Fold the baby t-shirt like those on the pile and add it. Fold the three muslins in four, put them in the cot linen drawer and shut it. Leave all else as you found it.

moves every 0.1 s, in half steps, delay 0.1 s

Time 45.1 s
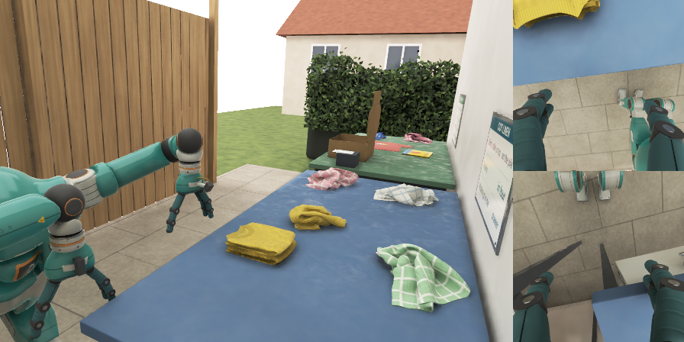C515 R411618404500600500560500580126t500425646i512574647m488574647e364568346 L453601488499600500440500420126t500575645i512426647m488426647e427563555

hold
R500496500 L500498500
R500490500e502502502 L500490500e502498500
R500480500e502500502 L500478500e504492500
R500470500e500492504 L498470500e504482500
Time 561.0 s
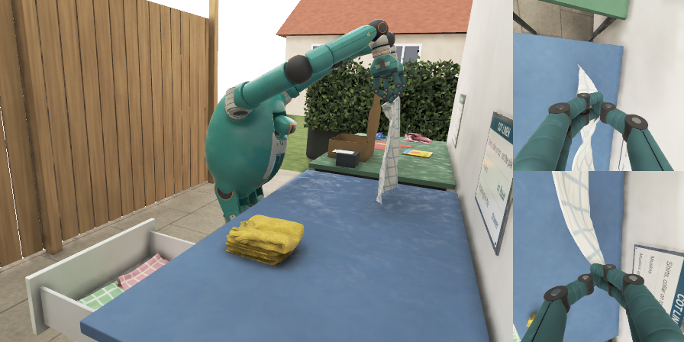C515 R616513558527595487586470459000t500497644i512497645m488503646e534491554 L648513624527595487586470458000t500500644i512498646m488498646e593472695

R545506474495500489500e513498514 L549502482495500489500
R536506479495500489500 L537502485495500489500
R522508485495498489500 L524506491495498489500
R505518496 L508514498
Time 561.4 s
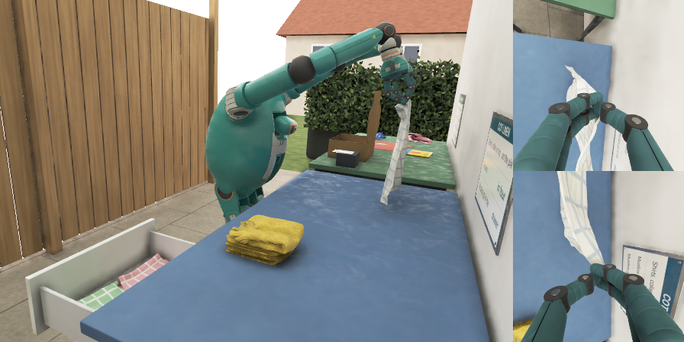C515 R625515553535592483583461461000t500497644i512497645m488503646e537491556 L657514621535592483583461460000t500499644i512498646m488498646e594476690

R492528502500500500500 L494526505500500500500
R484536508502500504500 L482536508502500504500
R476544511503500505500 L478544510503500505500
R473544513503500507500 L473546513503500507500
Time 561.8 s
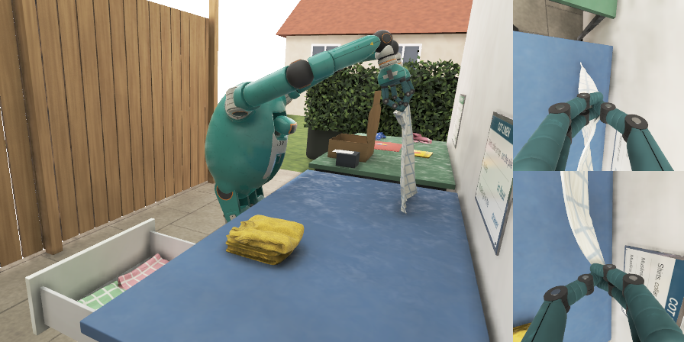C515 R622522554534593484584463460000t500497644i512497645m488503646e534495551 L654521622534593484584463460000t500499644i512498646m488498646e596476695

R471544514504500509500 L469546514502500508500
R466546516504500509500 L466548518502500508500e504494527
R463548520503500507500 L465548519504500509500
R460548519503500507500 L458548520504500509500
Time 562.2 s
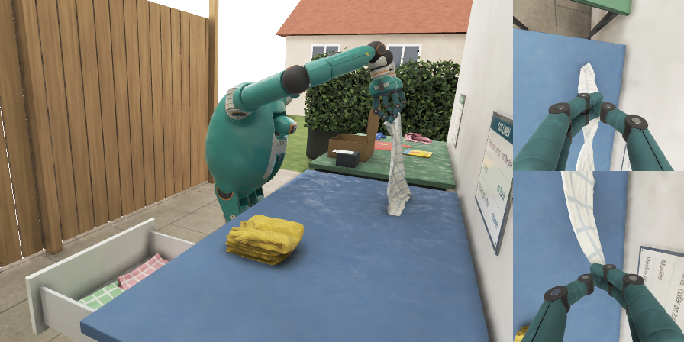C515 R614532558528595486586468460000t500497644i512497645m488503646e530500546 L647532626528595486586469459000t500500644i512498646m488498646e597475701

R458548519506500508500 L457550520503500507500
R457550520506500508500e474514477 L456550523503500507500
R455550521503500507500 L453550522504500509500
R453550522503500507500 L451550523504500509500
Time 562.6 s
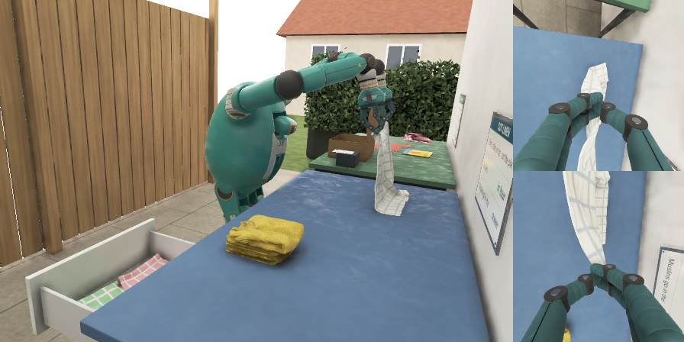C515 R604543562523597489587474459000t500497644i512497645m488503646e524504540 L636543631523597489587475458000t500500644i512498646m488498646e598475707

R453552522504500509500 L449552524504500509500
R453552522504500509500 L449552524504500509500
R451552523504500509500 L449552524502500508500
R451550523504500509500 L451552523502500508500
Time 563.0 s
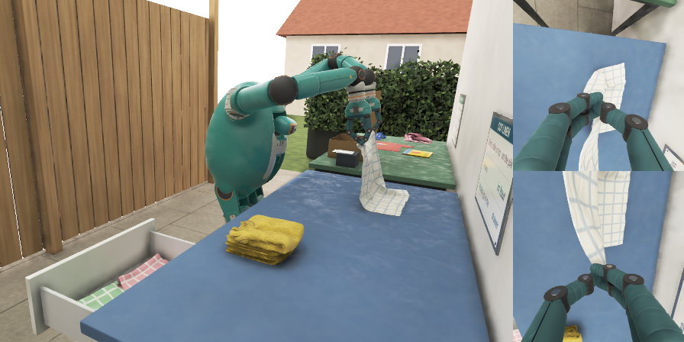C515 R594555567517598492589481458000t500497644i512497645m488503646e519508536 L625554636517598491589481458000t500500644i512498646m488498646e599476711

R453550522503500507500 L454552524504500509500
R457550520503500507500 L454550524504500509500e503504505
R457550520503500507500 L455550521503500507500
R457550520503500507500 L455550521503500507500
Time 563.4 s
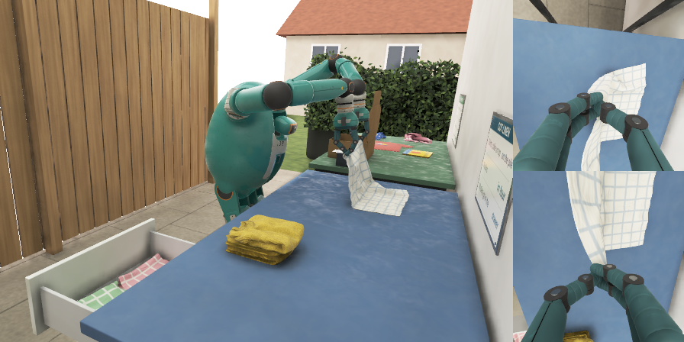C515 R585564572513599494590486458000t500497644i512497645m488503646e516512534 L616564641512599494590486458000t500500644i512498646m488498646e600477713

R455552521503500507500 L453552522503500507500
R455552521503500507500 L453552522503500507500
R455554521503500507500e486514493 L451554523503500507500
R455554521503500507500 L451554523503500507500
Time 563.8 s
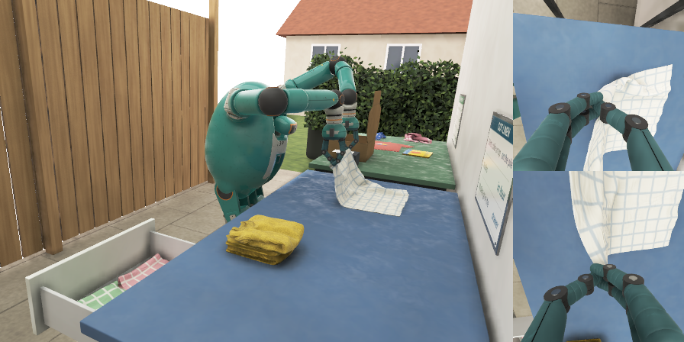C515 R574576577507600497590492457000t500497644i512497645m488503646e512516532 L605575646507600497590492457000t500500645i512498646m488498646e601479713

R455552521503500507500 L451554523503500507500
R453554522503500507500 L451554523503500507500e508516485
R455550521503500507500 L453552522502500508500e506512484
R457548520503500507500 L453550522502500508500e508516483
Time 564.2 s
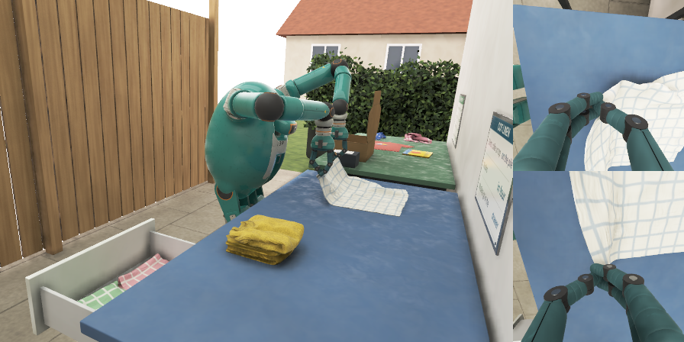C515 R563589582501600499590498457000t500497644i512497645m488503646e509522530 L593589651501600499590499457000t500500645i512498646m488498646e603483709

R457546520503500507500 L455546521503500507500e510520484
R459546521503500507500 L457544522503500507500
R461540520503500507500 L460540519503500505500
R462538518503500507500 L460538519503502505500
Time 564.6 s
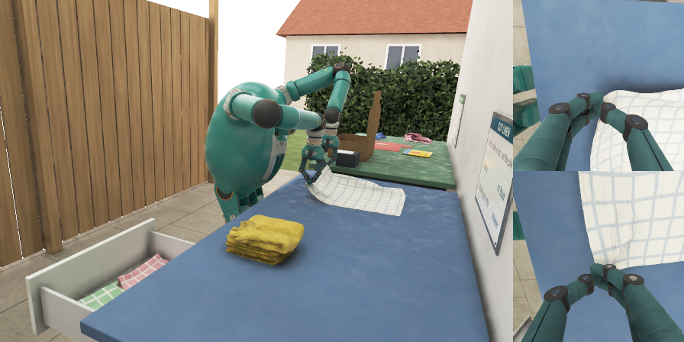C515 R554598586497600501590503457000t500497644i512497645m488503646e508526530 L584597656497600501590504457000t500500645i512498646m488498646e605487707

R464534517503500505500 L462534518503502507500
R467530515503500505500 L467530515503500507500
R469528514503500505500 L470528516503500505500
R471524514503500505500 L472524515503500505500
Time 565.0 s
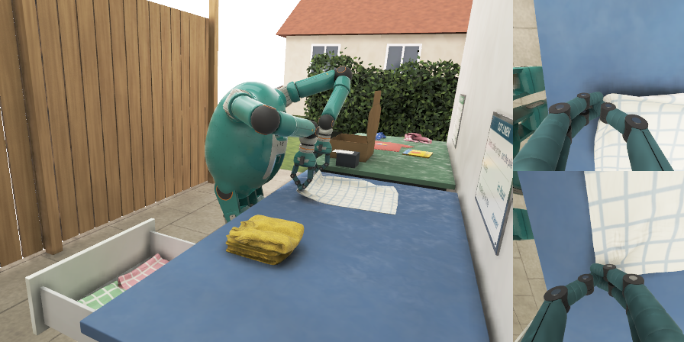C515 R546605590492600503590508457000t500497644i512497645m488503646e507531530 L576604659492600504590509457000t500500645i512498646m488498646e606492703

R473520513503500505500 L473520513e502512486
R480516509 L477516508502500504500e500508487
R486512507501500502500 L486510507e501508493
L493506503e502504499
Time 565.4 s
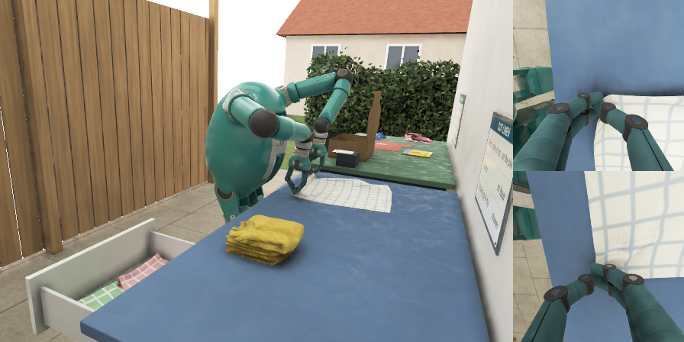C515 R541609593489599505590512457000t500497644i512497645m488503646e506534530 L571608662489599505590512457000t500500645i512498646m488498646e607495700

Le502502499
hold
hold
E500501
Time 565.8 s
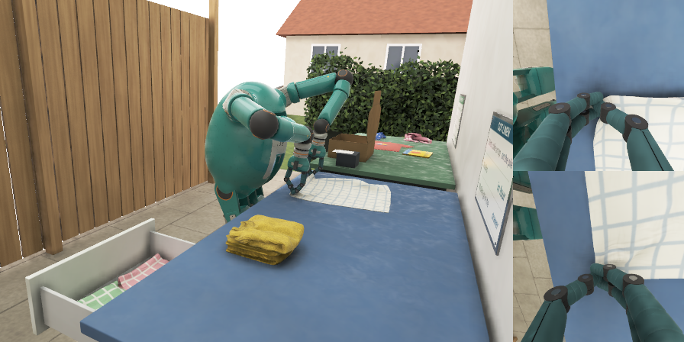C515 R541609593489599505590512458000t500497644i512497645m488503646e506534530 L570609662489599505590512457000t500500645i512498646m488498646e607496700

E500514
E500540
E500565
E500575
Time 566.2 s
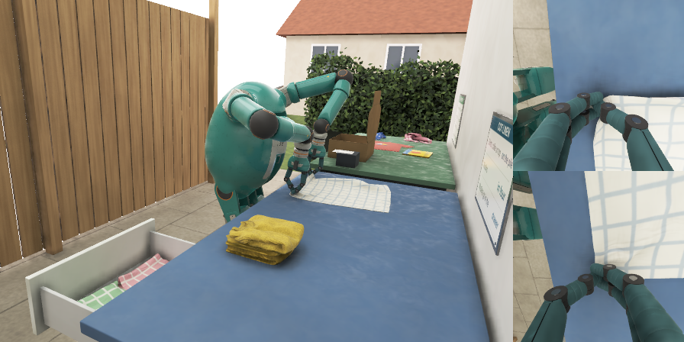C515 R541609593489599505590512458000t500497644i512497645m488503646e506534530 L570609662489599505590512457000t500500645i512498646m488498646e607496700

E500562
hold
hold
hold
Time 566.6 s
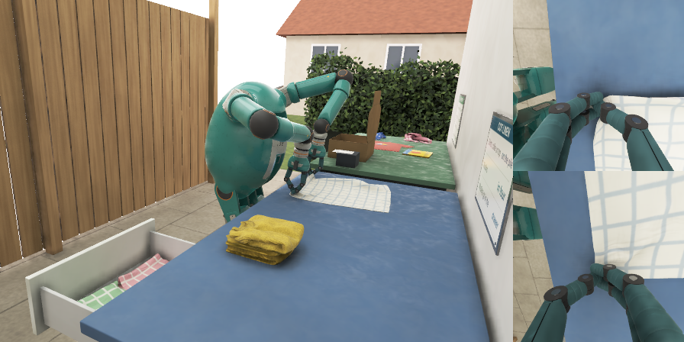C515 R541609593489599505590512458000t500497644i512497645m488503646e506534530 L570609662489599505590512457000t500500645i512498646m488498646e607496700

hold
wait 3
R497500495 L497498495498504501500
R494500487 L493498486498508501500
R491498480 L487498477498512501500
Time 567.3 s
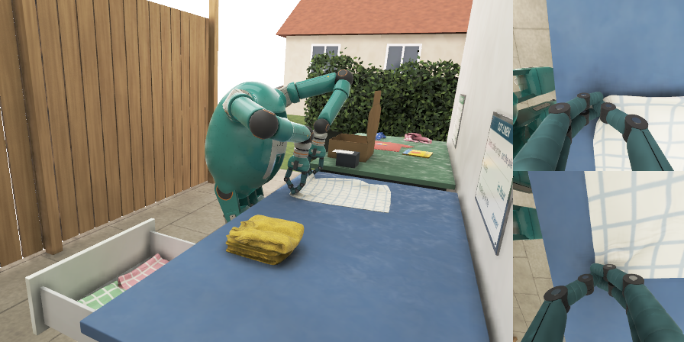C515 R540609592489599505590512458000t500497644i512497645m488503646e504534529 L570608661489599505589512455000t500500645i512498646m488498646e607496699

R489498476 L484496470498516501500
R490500474 L482496466498518501500
R490500474 L483498468498518501500
R490500474 L483500468498520501500
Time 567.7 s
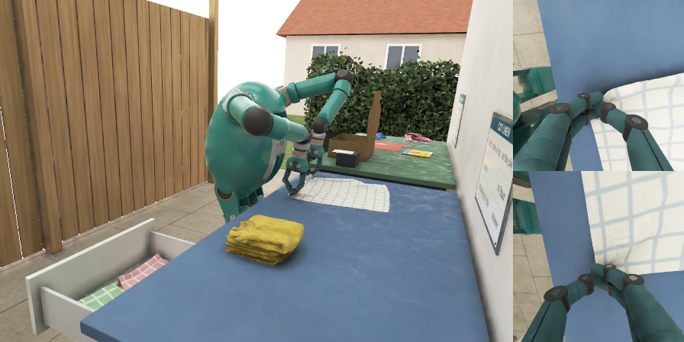C515 R538609587489599505590512458000t500497644i512497645m488503646e498531528 L566608655489599505583512445000t500500645i512498646m488498646e606496692

R488500475 L481500469498518501500e489502463
R487502473501498497500 L481502469498518501500e488502464
R489502472501496497500 L481504469498518501500
R490500474499496498500 L481504469498516501500
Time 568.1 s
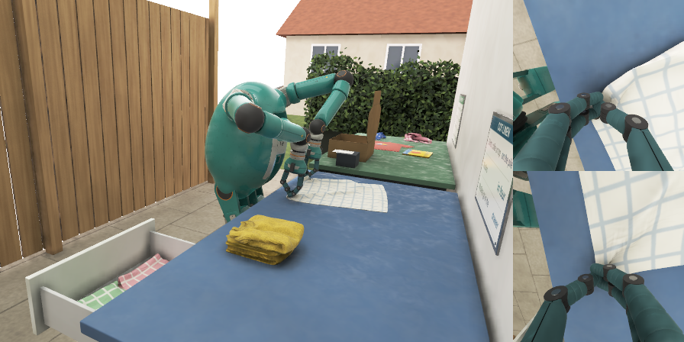C515 R536609582490599505590512458000t500497644i512497645m488503646e493529526 L563608649489599505575512435000t500500645i512498646m488497646e604497686

R489504476500496500500 L480508472499516503500
R490502478 L487506477498514501500
R492502484499498498500 L490504483498510501500
hold
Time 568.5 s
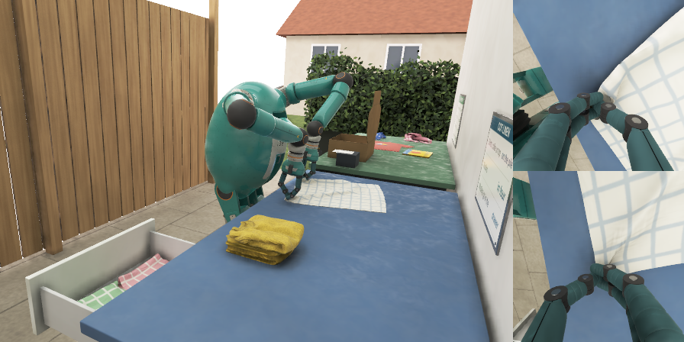C515 R533610576490599505591511461000t500497644i512497645m488503646e487526526 L559609643489599505567511426000t500500645i512498646m488497646e602500680

R499500498 L499502498500502500500
hold
L500500500
Rt500518488i500486492 Lt500479486i500516491m500517491
R498500501t500509493i500496496m500493495 L498500501t500489492i500507495m500508495
Rt500491500i500515501m500510500 L497500504t500510499i500489500m500490499
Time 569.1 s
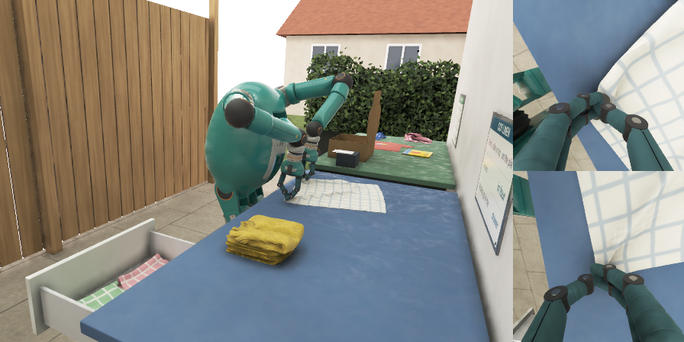C515 R533610575491599505592510461000t500497644i512497645m488503646e486526526 L558609642489599505565511425000t500500645i512498646m488497646e602500679

R498500501t500483502i500523502m500522501 Lt500525501i500482501m500485500
R496500500t500479503i500527503m500523502 L499498503t500526502i500484501m500476502
R496498500t500482502 L497498504t500523502i500483502m500478502
R496498502t500490501 Lt500509500m500488501
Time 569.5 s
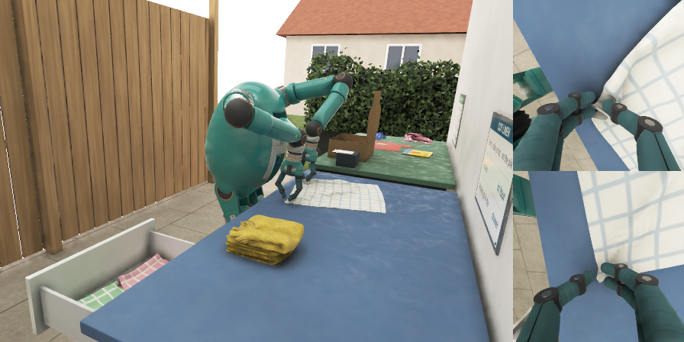C515 R533610575491599505592510461017t500483645i512516646m488519646e486526526 L558609642489599505565511425017t500519645i512485646m488485646e602500679

Ri500504500 L497500504i500493500m500496500
R497500499 L497500504t500499500
R496500500 L497500504m500501500
L496498502
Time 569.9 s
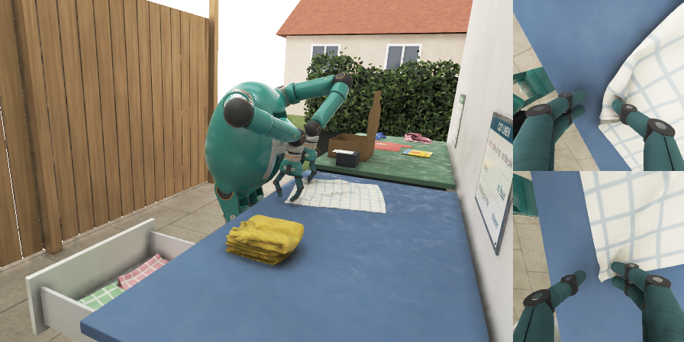C515 R532609575491599505592510461036t500473646i512526647m488526647e485525526 L557609643489599505565511425037t500528645i512474646m488473647e602500679

R496500502 L496498502
R497496499 L497498504
R497484499 L499486503
R500468500 L500470500
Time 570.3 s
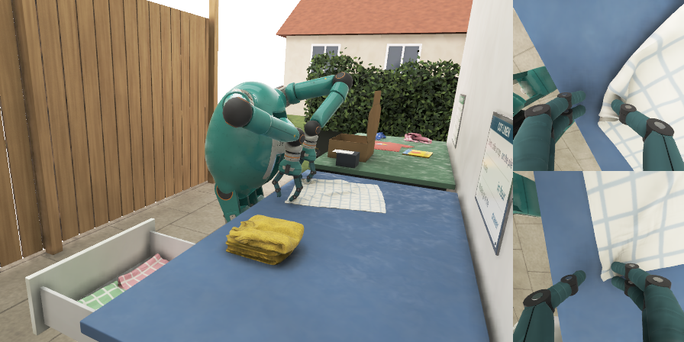C515 R531609576491599505592510461036t500473646i512526647m488526647e484524526 L556609644489599505565511425036t500527646i512474646m488474647e602499680

R501454502 L500454500
R499448503 L497448499500498500500
R500456500 L500456500500494500500
R502472499499498498500e496478502 L504470503499490498500e493470514
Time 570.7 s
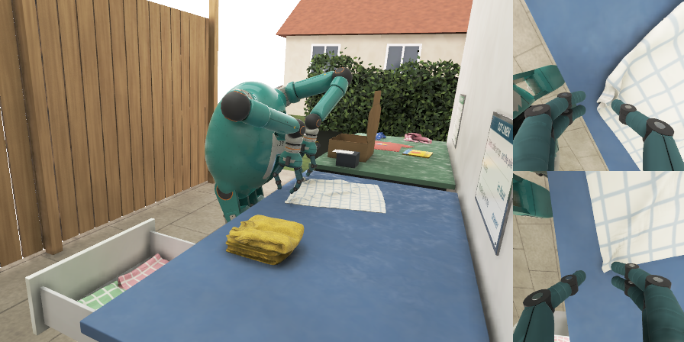C515 R531599576491600504592510461036t500473646i512526647m488526647e482519526 L556599644489599505566511425036t500527646i512474646m488474647e601492684

R509484496498494496500 L517480512500482496500
R517488494497494495500 L530486521500474496500
R526492490497494495500 L546488532499470494500
R536494488497492495500 L562490542499470494500
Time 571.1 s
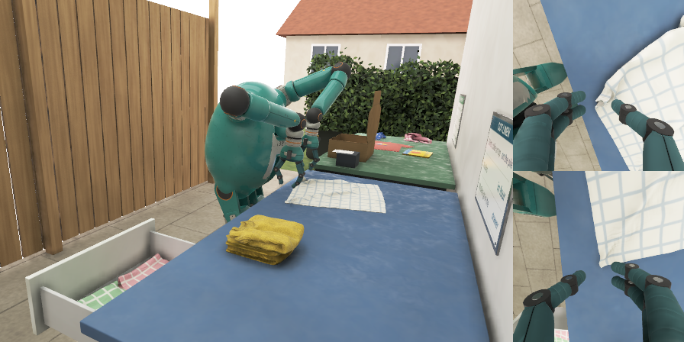C515 R533595575494600503593507464036t500473646i512526647m488526647e482517526 L560595646491600504575509434036t500527646i512474646m488474647e601487688

R543494484497492493500 L575492551499472494500
R547496482497494493500 L581496555499472494500
R542498485497494495500 L570498547500478496500e505492573
R532500487 L553498537501484497500
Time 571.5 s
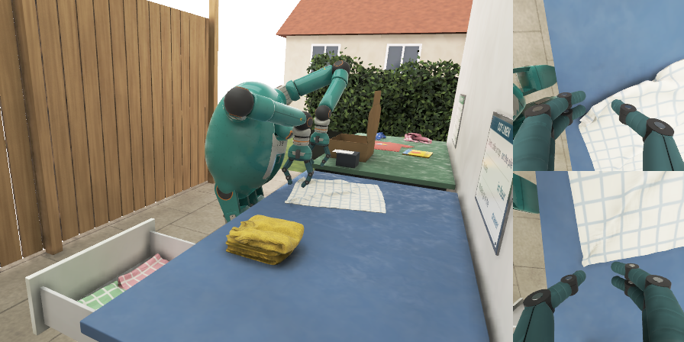C515 R543594571499600501595501469036t500473646i512526647m488526647e487518526 L578593658496600501589504454036t500527646i512474646m488474647e604485709

R516500492499498498500 L529498520501492497500
R504500498
hold
hold
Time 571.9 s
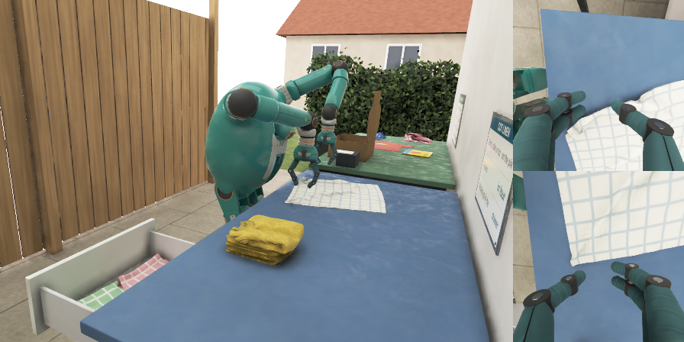C515 R546594570500600500596500471036t500473646i512526647m488526647e488518526 L583593661497600501591504459036t500527646i512474646m488474647e604484713

hold
hold
R501500506500492500500t500492500i500508500m500508500 L508500494500504500500t500509500i500492500m500492500
R499500512500484500500t500491500i500509500m500509500 L518500487500512500500i500491500m500491500
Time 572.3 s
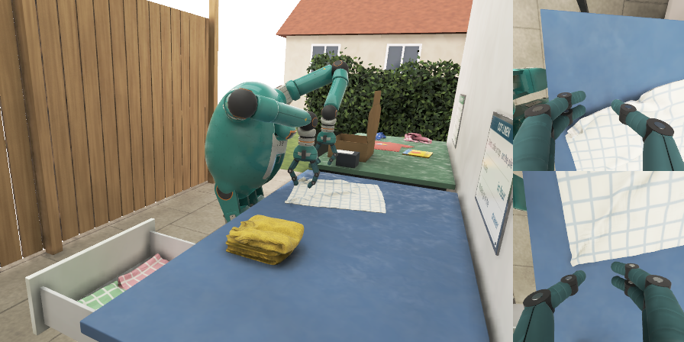C515 R546594570500600500596500472036t500473646i512526647m488526647e488518526 L583593661497600501591504459036t500527646i512474646m488474647e604484713

R500500520500476500500 L527500478500520500500
R500500524500468500500 L536500472499524498500
R501502526500466500500 L538500469499526498500
R502502528500466500500 L538500467499528498500
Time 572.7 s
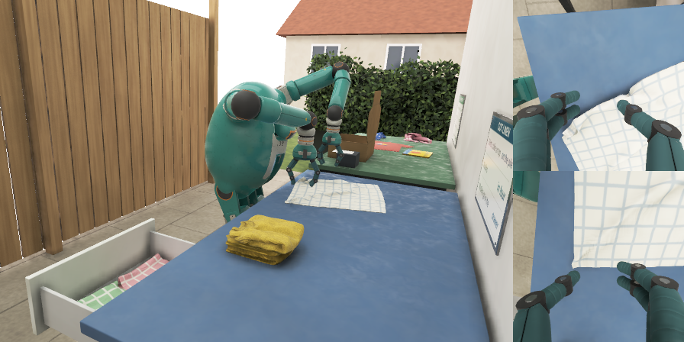C515 R546594574500600500600500492053t500464646i512534647m488535647e491519526 L590593656498600501584503445053t500536645i512465646m488466647e605486712

R500502529500464500500 L537500465500528500500
R500500529500466500500e524500504 L538500463500526500500
R501500530500466500500 L537498461499526498500
R502502532500464500500 L535498462499528498500
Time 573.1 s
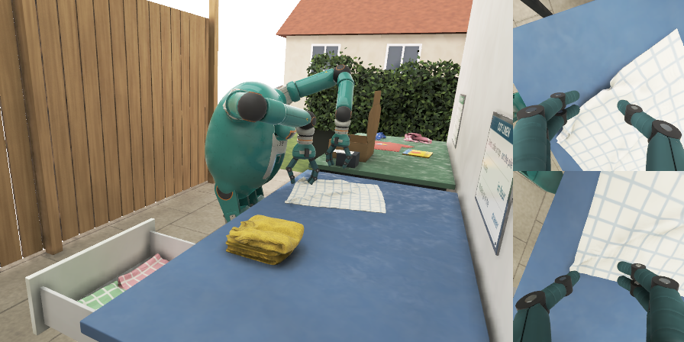C515 R547594581500600500598500518053t500464646i512535647m488535647e496521527 L598593648498600501571502429053t500536645i512465646m488465647e606490708

R502504532500464500500 L537500461499528498500
R503502530500466500500 L537500461499526498500
R503502530500466500500 L536500459499526498500
R502502532500466500500 L535500457499528498500
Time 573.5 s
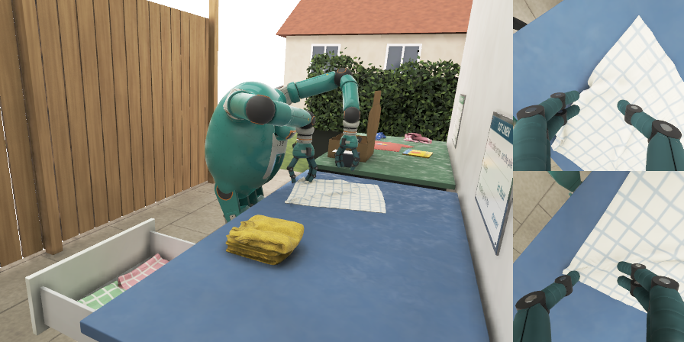C515 R547595588500600500590500544053t500464646i512535647m488535647e502523528 L606593639499600501554501416053t500536645i512465646m488465647e607494703

R500502533501466502500 L535500457499528498500
R503502534500466500500 L537500456499526498500
R504504536500466500500 L538502454500526500500
R504504538500466500500 L538502449500528500500e495524456
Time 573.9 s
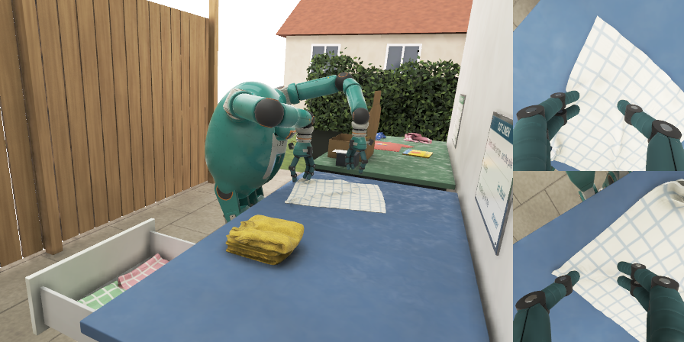C515 R547595595500600500575500566053t500464646i512535647m488535647e510525531 L614593630500600500536500407053t500536645i512465646m488465647e608499696

R503506540500466500500 L539504442500528500500
R504508542500466500500 L539508437501528497500
R504510542500464500500 L538514436501528497500
R504510542500464500500 L538512436499528498500
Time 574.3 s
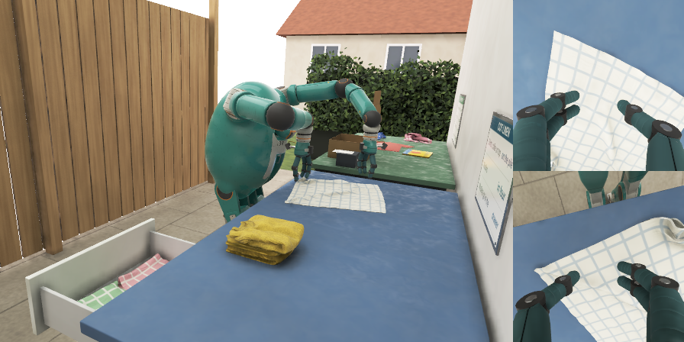C515 R548597604500600500555500583053t500464646i512535647m488535647e519528535 L622595617500600501515501401054t500536645i512465646m488465647e606506685

R505512540500466500500 L535516442500528500500
R504514536500466500500 L528520447500528500500
R502520528500468500500 L523524459499526498500
R503526521500472500500 L517528470499524498500
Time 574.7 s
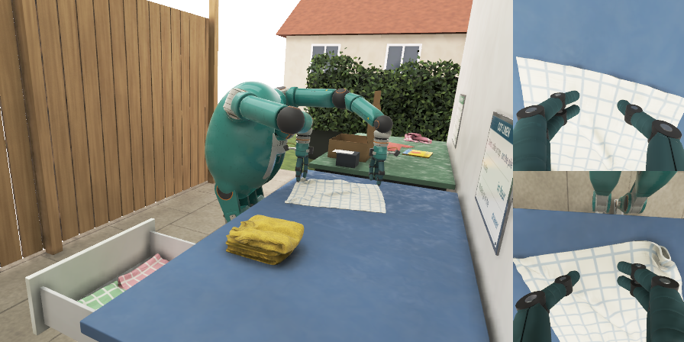C515 R549600613500600500531500595053t500464646i512535647m488535647e528531541 L629599604499600500494500400054t500536645i512465646m488465647e601518671

R501530513500480500500e514512511 L510530480499518498500
R499528507500488500500 L506528489499512498500
R499516503500494500500 L503516496
hold
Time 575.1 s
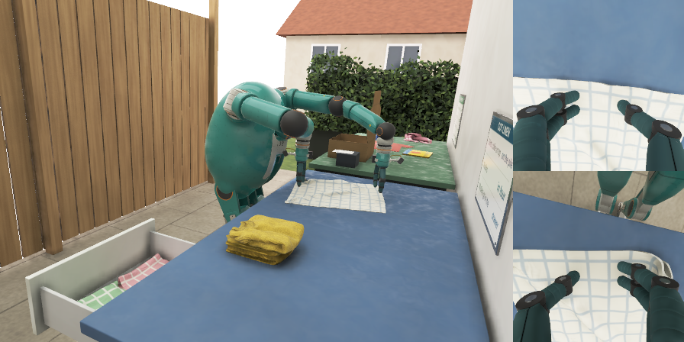C515 R549606615500600500518500598053t500464646i512535647m488535647e532535544 L631606601499600500482500402054t500536645i512465646m488465647e596527664

R500500500
hold
R500504500 L500504500
R497516499500502500500 L496516500
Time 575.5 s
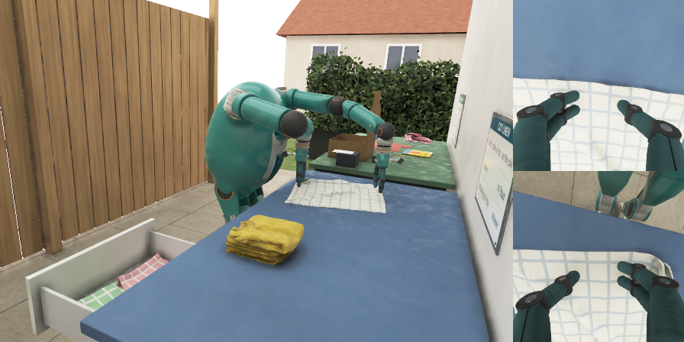C515 R549606615500600500518500598053t500464646i512535647m488535647e532535544 L631606601500600500482500402054t500536645i512465646m488465647e596527664

R496530500 L493530499
R496530500500502500500 L493532499
R497524499500502500500 L497524499
R500516500 L500516500
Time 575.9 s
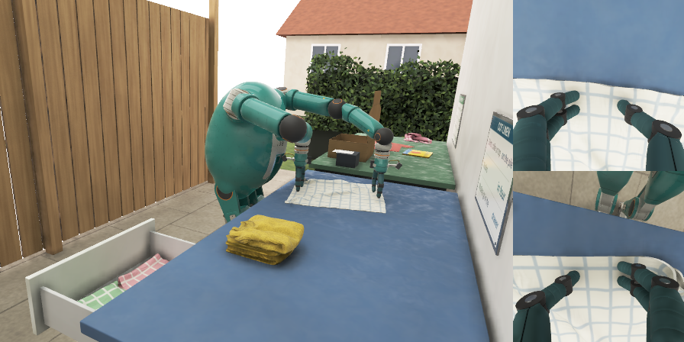C515 R548612615500600500520500598053t500464646i512535647m488535647e531539544 L630611601500600500482500402054t500536645i512465646m488465647e595531663

R500510500 L500512500
R499510498 L500506500
hold
hold
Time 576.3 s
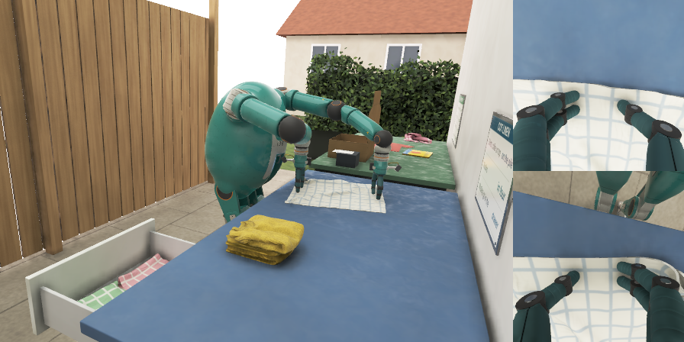C515 R548612615500600501519499598053t500464646i512534646m488534646e530540544 L630613601500600500482500402054t500536645i512465646m488465647e594532663

Ri500502501
hold
L502504499
R499508498m500502501 L502506499
Ri500503501
Rt500499500 Lt500501500
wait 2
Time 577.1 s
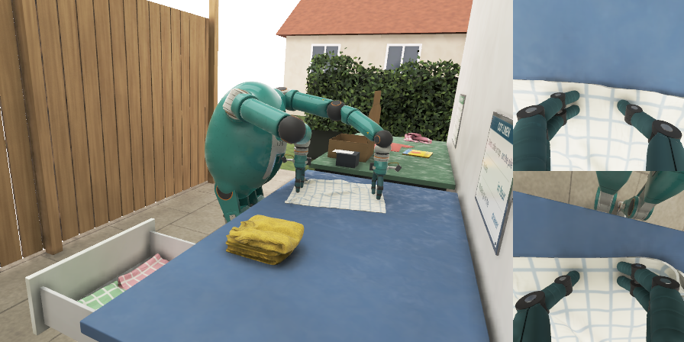C515 R548612615500600501520499598053t500464645i512534646m488534646e530540544 L630613601500600500482500402054t500536645i512465646m488465646e594532662

Rt500505500i500496501m500496500 Lt500495500i500505500m500505500
Rm500495500
Ri500495500
R501508497t500505500i500495500m500495500 L500506500t500495500i500505500m500505500
Rt500505500m500495500 Li500505500
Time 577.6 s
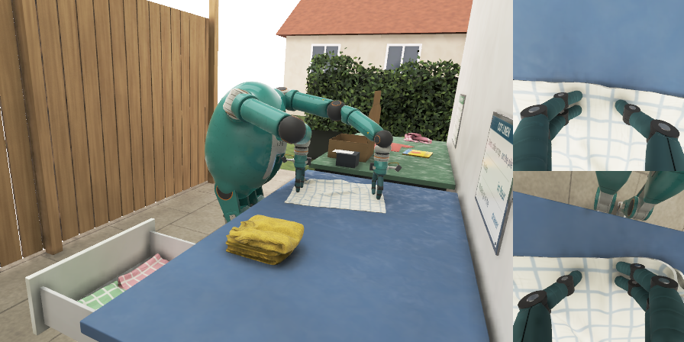C515 R549612615500600501520499598046t500468645i512531646m488530646e530540544 L630613601500600499482499402045t500532645i512470646m488469646e594532663

Rt500505500i500496500 Lt500495500m500504500
Rt500505500i500496500m500495500 Lt500495500i500505500m500504500
Rt500505500i500496500m500495500 Li500504500m500504500
Rt500505500i500496500 Lt500496500i500504500m500504500
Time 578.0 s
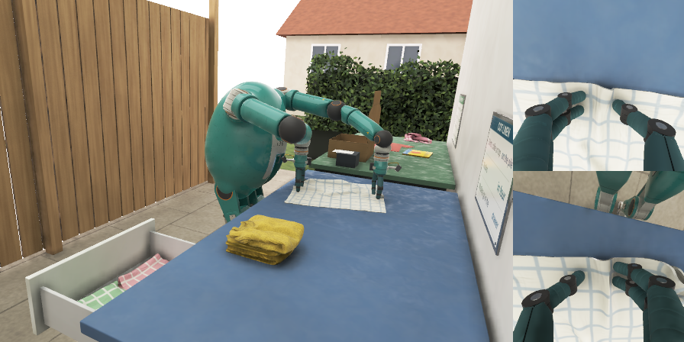C515 R549612615500600500520500598038t500472645i512528646m488527646e531540544 L630613601500600499482499402037t500528645i512475646m488472646e594532663

Rt500505500i500496500m500496500 Lt500496500i500504500m500504500
Rt500505500m500496500 Lt500496500i500504500m500504500
Rt500505500i500496500m500496500 Lt500496500i500504500m500504500
Rt500504500m500496500 Lt500496500i500504500m500504500
